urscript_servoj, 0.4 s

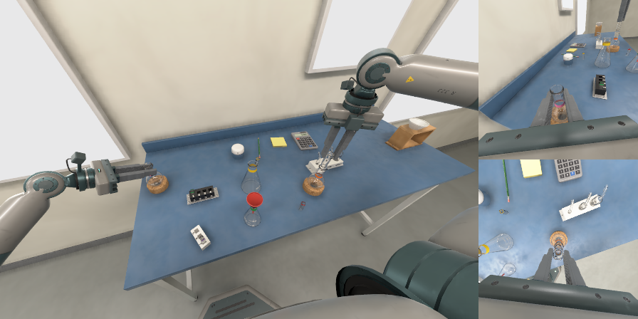R joints 137 76 -124 125 -75 93 -105, 433 -429 198, 0 0 -100, -48 -88 0, 27. L joints 32 52 -29 111 95 -52 145, 625 188 104, 39 -81 -43, -90 -44 0, 26. Torso joints 681. Base. Head -16 44. Camera 133 -23 560, 69 -20 -70, -28 -96 0
servoj([2.3840, 1.3255, -2.1653, 2.1771, -1.3121, 1.6304, -1.8411]) # right
rq_move(201) # right
servoj([0.5580, 0.9011, -0.5071, 1.9290, 1.6582, -0.9014, 2.5301]) # left
rq_move(202) # left
set_torso([0.681])
set_base([0.000, 0.000, 0.0000])
set_head([-0.2798, 0.7682])

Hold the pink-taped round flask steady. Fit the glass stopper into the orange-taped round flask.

servoj([2.2763, 1.3503, -2.1497, 2.2027, -1.3931, 1.5748, -1.8346]) # right
rq_move(217) # right
servoj([0.5566, 0.9008, -0.5070, 1.9285, 1.6585, -0.9006, 2.5284]) # left
rq_move(218) # left
set_base([0.000, 0.000, 0.0002])
